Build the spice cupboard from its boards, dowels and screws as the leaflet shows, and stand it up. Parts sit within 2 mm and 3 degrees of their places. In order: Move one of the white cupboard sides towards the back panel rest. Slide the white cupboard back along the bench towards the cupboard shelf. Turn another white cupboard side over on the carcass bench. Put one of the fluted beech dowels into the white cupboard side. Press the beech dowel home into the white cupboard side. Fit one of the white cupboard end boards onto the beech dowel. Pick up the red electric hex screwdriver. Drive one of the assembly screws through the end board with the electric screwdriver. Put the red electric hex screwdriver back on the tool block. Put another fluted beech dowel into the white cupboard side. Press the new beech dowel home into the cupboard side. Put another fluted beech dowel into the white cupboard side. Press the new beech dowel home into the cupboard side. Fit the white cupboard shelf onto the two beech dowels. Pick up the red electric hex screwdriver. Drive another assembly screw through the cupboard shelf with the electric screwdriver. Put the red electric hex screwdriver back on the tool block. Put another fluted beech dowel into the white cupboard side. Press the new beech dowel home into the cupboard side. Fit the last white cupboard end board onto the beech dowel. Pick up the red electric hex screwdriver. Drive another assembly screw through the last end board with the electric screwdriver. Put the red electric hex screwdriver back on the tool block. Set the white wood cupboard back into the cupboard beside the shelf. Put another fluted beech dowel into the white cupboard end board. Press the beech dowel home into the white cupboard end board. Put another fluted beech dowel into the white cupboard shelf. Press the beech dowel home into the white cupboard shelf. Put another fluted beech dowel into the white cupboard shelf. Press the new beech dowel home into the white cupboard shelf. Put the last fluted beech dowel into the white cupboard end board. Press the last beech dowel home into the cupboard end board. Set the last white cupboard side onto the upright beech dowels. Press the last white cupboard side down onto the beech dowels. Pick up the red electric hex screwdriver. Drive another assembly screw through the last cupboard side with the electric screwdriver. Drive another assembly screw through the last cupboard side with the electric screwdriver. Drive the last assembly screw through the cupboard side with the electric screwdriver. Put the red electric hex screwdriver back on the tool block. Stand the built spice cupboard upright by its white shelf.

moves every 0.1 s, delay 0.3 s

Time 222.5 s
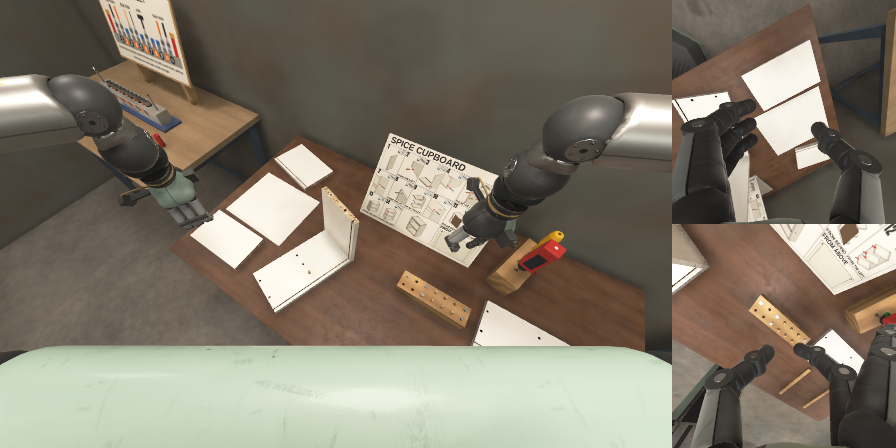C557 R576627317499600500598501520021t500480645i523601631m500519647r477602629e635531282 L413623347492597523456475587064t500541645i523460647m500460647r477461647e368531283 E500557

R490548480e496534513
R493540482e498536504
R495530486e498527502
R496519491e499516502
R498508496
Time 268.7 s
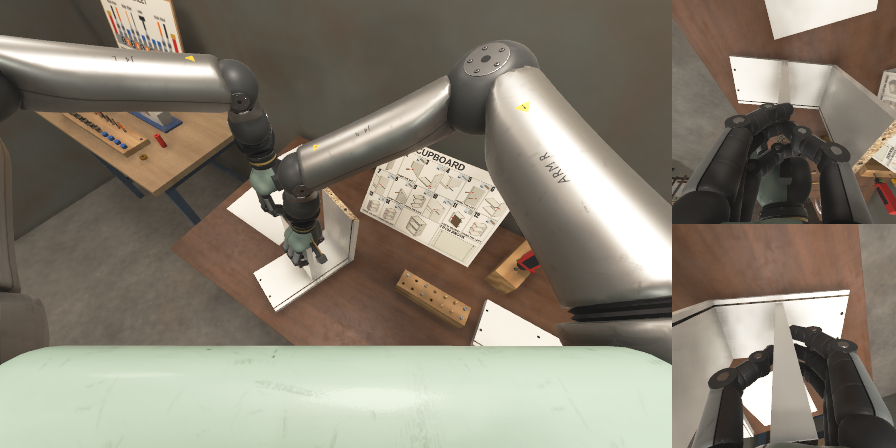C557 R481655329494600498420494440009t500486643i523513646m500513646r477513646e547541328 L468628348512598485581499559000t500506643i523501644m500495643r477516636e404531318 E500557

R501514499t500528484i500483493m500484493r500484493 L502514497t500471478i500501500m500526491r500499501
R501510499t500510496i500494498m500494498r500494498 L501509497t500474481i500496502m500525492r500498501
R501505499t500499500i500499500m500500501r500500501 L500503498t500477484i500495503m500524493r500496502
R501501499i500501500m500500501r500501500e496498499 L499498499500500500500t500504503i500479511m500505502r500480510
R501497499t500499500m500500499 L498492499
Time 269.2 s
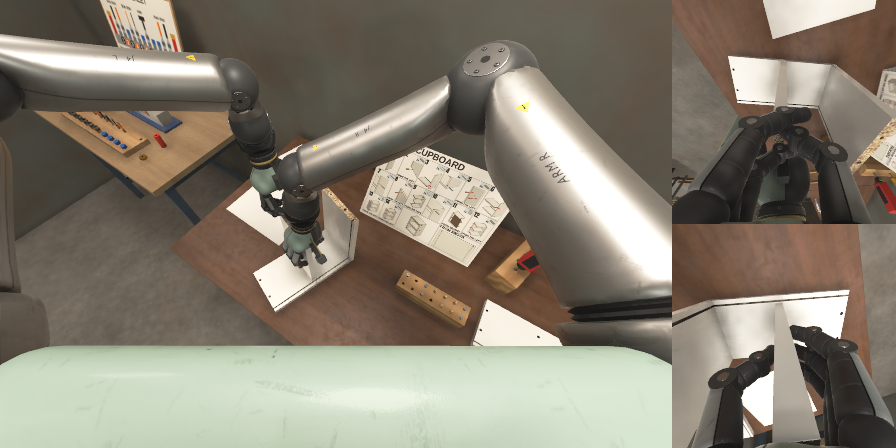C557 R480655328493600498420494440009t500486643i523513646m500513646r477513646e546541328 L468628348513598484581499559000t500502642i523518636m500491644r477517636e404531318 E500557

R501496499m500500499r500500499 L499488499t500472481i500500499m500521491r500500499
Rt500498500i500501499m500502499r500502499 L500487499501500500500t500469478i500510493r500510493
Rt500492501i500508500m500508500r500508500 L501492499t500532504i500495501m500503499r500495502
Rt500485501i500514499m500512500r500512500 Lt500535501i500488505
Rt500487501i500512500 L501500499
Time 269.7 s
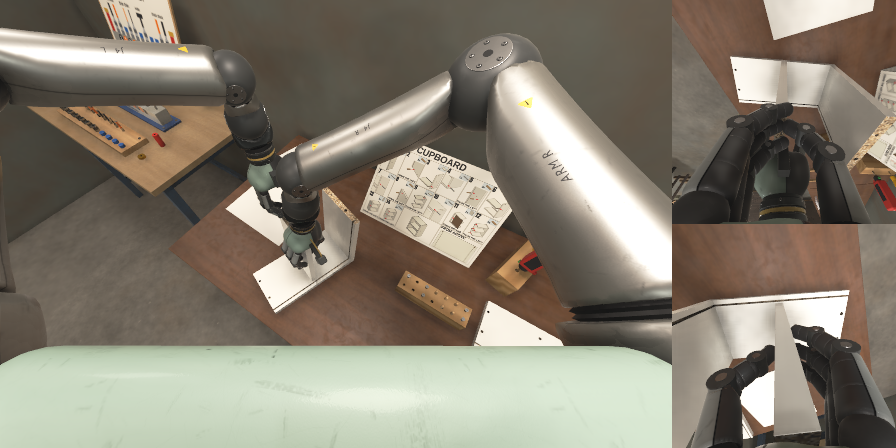C558 R481654326494600498420494440014t500484643i523516647m500516646r477515646e547539325 L468625347513598484581499559000t500505645i523501645m500493648r477501645e404528315 E500557

Rt500492501i500506500 Lt500474478i500515490m500524486r500516490
Rt500497501 Lt500463478i500520489m500523487
Lt500466481m500518489
Lt500509505i500486508m500493504r500485508
Lt500509506
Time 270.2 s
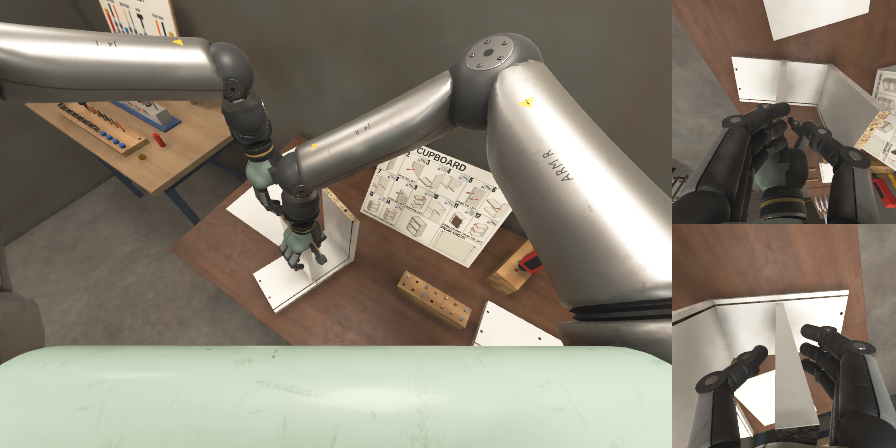C558 R481654327494600498420494440038t500471644i523528646m500527646r477527646e546539326 L468623347512598485581499559009t500526644i523500644m500500645r477500645e403528314 E500557

Lt500508506m500495503
R501501499 Lt500503503
Lt500499501
Lt500497500
Lt500496500
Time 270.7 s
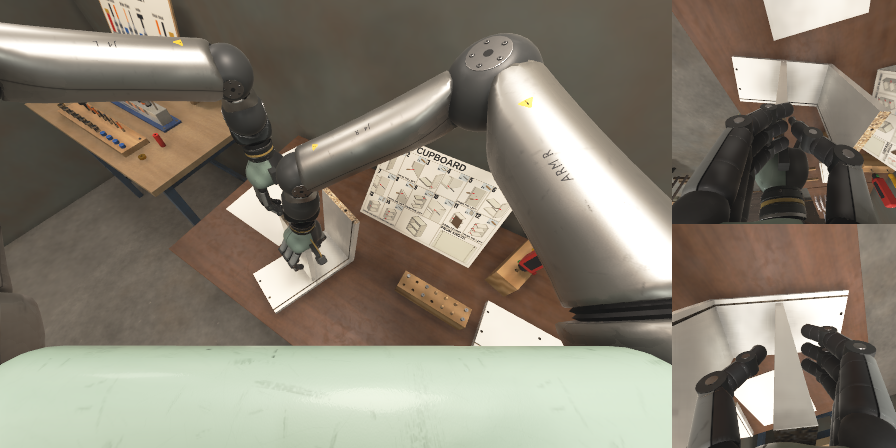C558 R481654326494600498420494440040t500470645i523528646m500528646r477527646e546539326 L468623347512598485581499559004t500519644i523499646m500496646r477499646e403528315 E500557

Lt500496500m500501499
R501495498 L501494499t500496500
R501486498 L499483501t500496500m500501500e501489497
R501475499 L498477503t500496500e501486496
R501464499 L498477502t500496500e502488497
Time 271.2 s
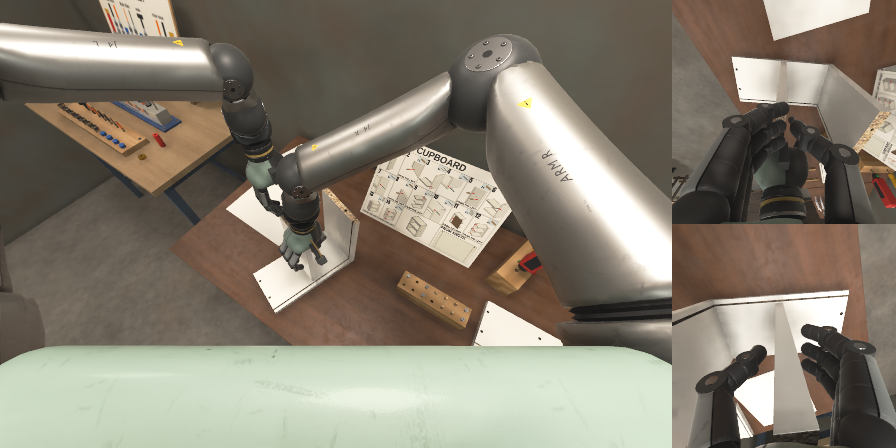C558 R481654326494600498420494440040t500470645i523528646m500528646r477527646e546539326 L468623347512598484581499559002t500516645i523497646m500496647r477496647e403528315 E500557

R501458498 L499484501t500496500
R501456499 L501493500t500496500
R502456499e508472493 L501498499500500500500t500495500
R502457499e507472492 Lt500495500
R501464499 Lt500494498i500502499m500504498r500503499
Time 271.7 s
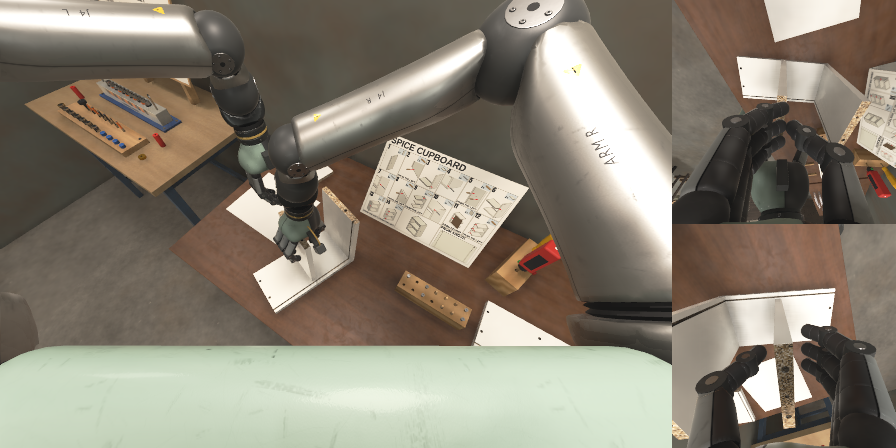C558 R481637326494600498421494440040t500470645i523528646m500528646r477527646e549529325 L466614349513598485581499559000t500511645i523496646m500495647r477496647e403522313 E500557

R501473499 Lt500497498i500501499m500503498r500502499
R501484498 L501500499r500501499
hold
hold
hold
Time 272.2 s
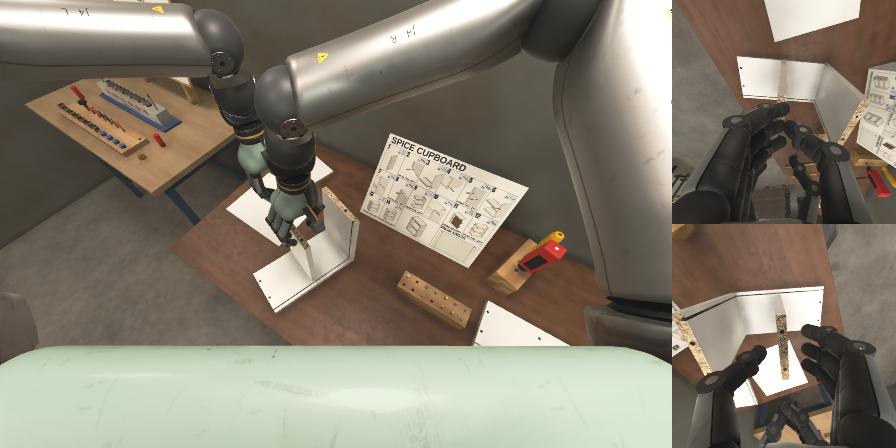C558 R481618326494600498420494440040t500470645i523528646m500528646r477527646e554517321 L466613348513598485581499559000t500508645i523498646m500494647r477498646e403522313 E500557

hold
Lt500501501i500497502m500500501r500497502
R501499499 Lt500518506i500480506m500485504r500480506
Lt500540507i500458507m500459506r500463507
Lt500554503i500446503m500444502r500442502
Lt500549498i500454498m500455498
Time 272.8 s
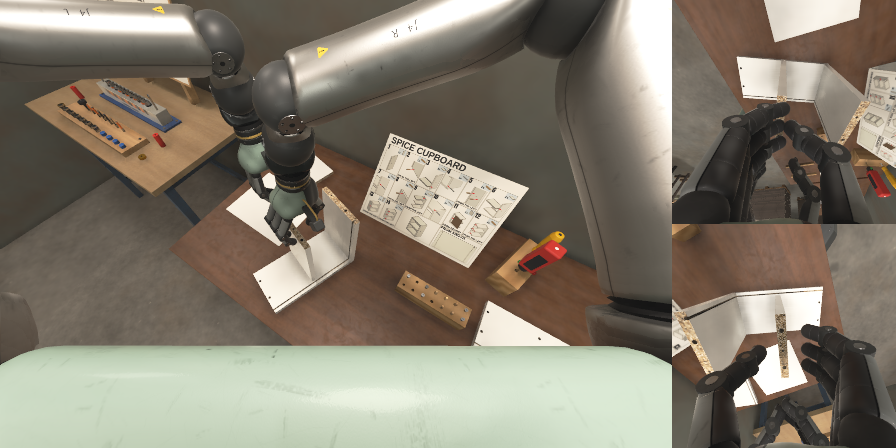C558 R481618326494600498420494440040t500470645i523528646m500528646r477527646e554516320 L466614348513598485581499559000t500509645i523496646m500493648r477496647e403522312 E500557

Lt500534494i500471496m500472495r500470496
Lt500521494i500479494m500482494r500480494
Lt500512496m500488496
Lt500507497
L501498499t500501498i500501499m500501499r500501499
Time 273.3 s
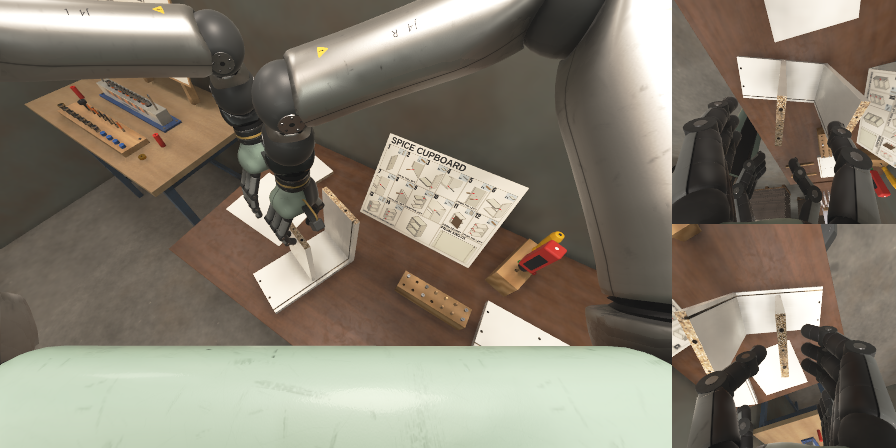C558 R481618326494600498420494440040t500470645i523528646m500528646r477527646e554516320 L466614349513598485581499559112t500566649i523437650m500436650r477437650e403522312 E500557

L501497499t500495499i500506500m500506500r500506500
Lt500492499i500510500m500510500r500510500
L501498498t500490500i500510500m500510500r500510500
Lt500490499i500511499m500510499r500510499
Lt500492500i500511500m500510500r500510500
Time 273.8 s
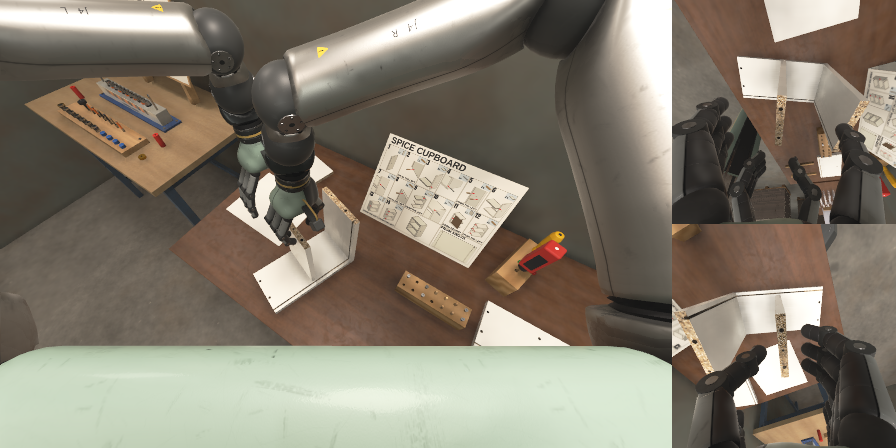C558 R481618326494600498420494440040t500470645i523528646m500528646r477527646e554516320 L466613349513598485581499559120t500570645i523432647m500432647r477432647e403522312 E500557

Lt500494500i500511500m500510500r500510500
Lt500494500i500511500m500511500r500511500
Lt500493500i500511500m500511500r500511500
R501495499e500495500 L501495499t500492500i500510500m500511500r500511500e502496501
R501487499e500487500 L501487499t500491500i500505500m500504500r500504500e502488501
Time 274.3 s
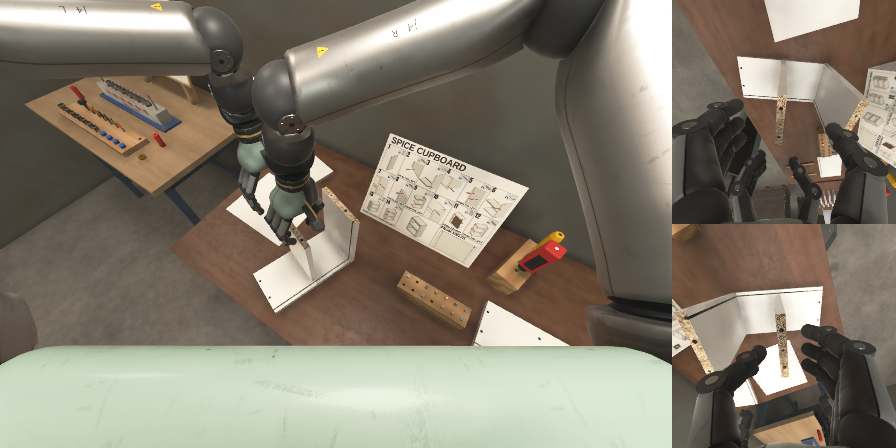C558 R481618326494600498420494440040t500470645i523528646m500528646r477527646e554516320 L466613348513598485581499559093t500559645i523449647m500448647r477448647e403521312 E500557

R501479498e500481500 L502478499t500491500i500504500m500505500r500505500e502481501
R502474498e501478500 L502474498t500490500e502478501
R502473498e501477499 L501473498t500498500i500503500e502477500
R501477499e500480500 L501477498t500485499i500510499m500510499r500510499e502479501
R501480499e500482501 L501480499t500500499i500501500m500501500r500501500e502481502
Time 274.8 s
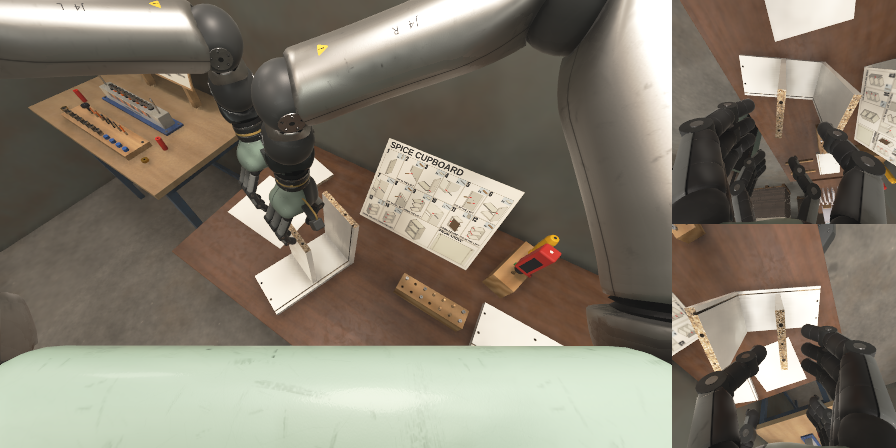C558 R481617326494600498420494440040t500470645i523528646m500528646r477527646e554516320 L466612349513598485581499559072t500548645i523459647m500459647r477459647e403522312 E500557

R501480499e500481501 L501480500t500498499i500498500m500499500r500499500e502481502
R501484499e499483501 L501483499t500501500e502483502
R501491498e498490502 L501490498e502489502
Li500499500
Lm500499500
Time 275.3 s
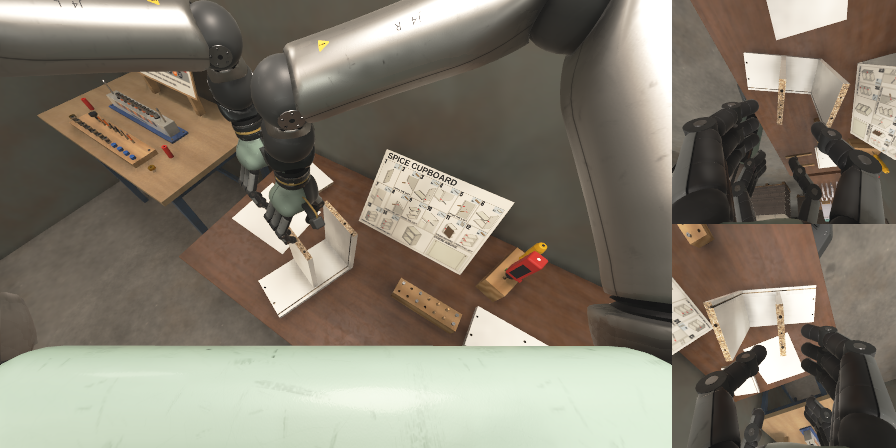C558 R481616326494600498420494440040t500470645i523528646m500528646r477527646e554516320 L466611349513598485581499559062t500542645i523462647m500462647r477462647e403522312 E500557

hold
hold
hold
B500499497
B499496489
B499493478
